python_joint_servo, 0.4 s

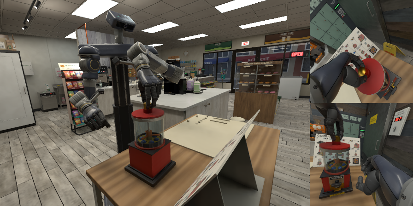R joints 56 9 -49 105 44 -52 -3, 536 -149 1086, 35 55 -76, 92 -6 38, 8, tips 17 31 106, 18 64 108, 7 43 74, -10 40 66, -21 39 59. L joints 4 77 -64 70 35 -91 60, 614 -3 1187, -1 0 -100, -99 -12 1, 23, tips 16 -28 124, 24 -66 125, 6 -65 125, -10 -40 63, -21 -39 57. Torso joints 748. Base. Camera 1130 -170 1314, -91 35 -22, 37 93 -4
right.servo_j([0.982, 0.154, -0.856, 1.829, 0.773, -0.911, -0.050])
right.gripper.move(0.008)
right.move_thumb(0.017, 0.031, 0.106)
right.move_index(0.018, 0.064, 0.108)
right.move_middle(0.007, 0.043, 0.074)
right.move_ring(-0.010, 0.040, 0.066)
right.move_little(-0.021, 0.039, 0.059)
left.servo_j([0.075, 1.343, -1.117, 1.221, 0.607, -1.595, 1.042])
left.gripper.move(0.023)
left.move_thumb(0.016, -0.028, 0.124)
left.move_index(0.024, -0.066, 0.125)
left.move_middle(0.006, -0.065, 0.125)
left.move_ring(-0.010, -0.040, 0.063)
left.move_little(-0.021, -0.039, 0.057)
torso.move(0.748)
base.move(0.000, 0.000, 0.000)

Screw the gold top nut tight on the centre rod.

right.servo_j([0.982, 0.155, -0.856, 1.827, 0.773, -0.910, -0.050])
right.move_thumb(0.018, 0.030, 0.106)
right.move_little(-0.021, 0.040, 0.059)
left.servo_j([0.124, 1.325, -1.100, 1.251, 0.664, -1.508, 0.871])
left.gripper.move(0.008)
left.move_thumb(0.018, -0.057, 0.113)
left.move_index(0.022, -0.051, 0.121)
left.move_middle(0.005, -0.051, 0.119)
left.move_ring(-0.010, -0.040, 0.059)
left.move_little(-0.021, -0.040, 0.054)
